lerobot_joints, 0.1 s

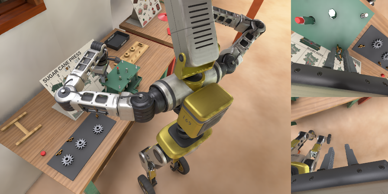R joints 131 77 -113 123 -73 100 20, 331 -320 307, 0 0 -100, 43 -90 0, 30. L joints 79 48 -76 104 -95 97 -79, 443 210 201, 0 -1 -100, -73 68 0, 21. Torso joints 454. Base. Camera -267 455 975, 49 -38 -79, -56 -83 5
{"right_j1.pos": 131.3, "right_j2.pos": 77.1, "right_j3.pos": -112.7, "right_j4.pos": 123.0, "right_j5.pos": -73.2, "right_j6.pos": 100.0, "right_j7.pos": 19.8, "right_grip.pos": 27, "left_j1.pos": 79.1, "left_j2.pos": 48.1, "left_j3.pos": -75.9, "left_j4.pos": 103.6, "left_j5.pos": -95.4, "left_j6.pos": 97.3, "left_j7.pos": -78.8, "left_grip.pos": 20, "t1.pos": 454.2, "forward.pos": 0.0, "left.pos": 0.0, "turn_left.pos": 0.0}

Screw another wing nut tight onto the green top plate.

{"right_j1.pos": 131.3, "right_j2.pos": 77.0, "right_j3.pos": -112.6, "right_j4.pos": 123.0, "right_j5.pos": -73.1, "right_j6.pos": 100.0, "right_j7.pos": 19.9, "right_grip.pos": 27, "left_j1.pos": 80.3, "left_j2.pos": 51.4, "left_j3.pos": -74.4, "left_j4.pos": 106.3, "left_j5.pos": -93.3, "left_j6.pos": 99.1, "left_j7.pos": -76.0, "left_grip.pos": 46, "t1.pos": 454.2, "forward.pos": 0.1, "left.pos": 0.1, "turn_left.pos": 0.0}
